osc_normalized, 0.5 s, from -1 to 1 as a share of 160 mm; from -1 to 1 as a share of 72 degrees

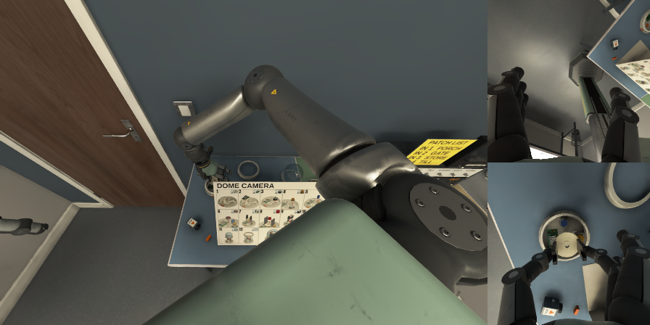R 566 -141 98, 7 -20 -98, -59 -80 12, 43, tips 0 -31 144, 23 78 145, 0 29 146, -23 78 145. L 381 301 467, 0 0 -100, 0 -100 0, 126, tips 0 76 145, 23 -74 147, 0 -74 147, -23 -74 147. Base. Camera 121 -38 756, 53 -32 -78, -52 -86 0

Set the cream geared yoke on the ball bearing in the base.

[0.016, -0.003, -0.044, -0.007, -0.009, -0.035, 0.56, 0.000, 0.000, 0.000, 0.000, 0.000, 0.000, 0.000, 0.000, 0.000, 0.000, 0.000, 0.000, 0.000, 0.003, -0.001, 0.000, 0.000, 0.000, -1.00, 0.000, 0.000, 0.000, 0.000, 0.000, 0.000, 0.000, 0.000, 0.000, 0.000, 0.000, 0.000, 0.000, 0.000, 0.000]
